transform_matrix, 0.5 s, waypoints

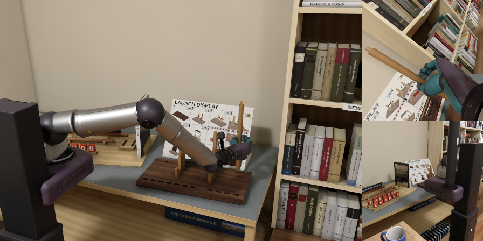R 567 -542 199, 96 29 1, 29 -96 -1, 14, tips 14 31 124, 23 61 125, 6 60 125, -10 43 56, -20 38 54. Base. Camera -788 -826 802, 86 35 -36, 38 -93 -1
matrix: -0.005 0.287 0.958 0.567 -0.009 -0.958 0.287 -0.542 1.000 -0.007 0.007 0.199; gripper: 0.014; thumb: 0.014 0.031 0.124; index: 0.023 0.061 0.125; middle: 0.006 0.060 0.125; ring: -0.010 0.043 0.056; little: -0.020 0.038 0.054
base: 0.000 0.000 0.000

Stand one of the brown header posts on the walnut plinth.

matrix: -0.005 0.287 0.958 0.566 -0.009 -0.958 0.287 -0.541 1.000 -0.008 0.007 0.185; gripper: 0.001; thumb: 0.016 0.053 0.116; index: 0.022 0.053 0.123; middle: 0.006 0.049 0.120; little: -0.019 0.038 0.054
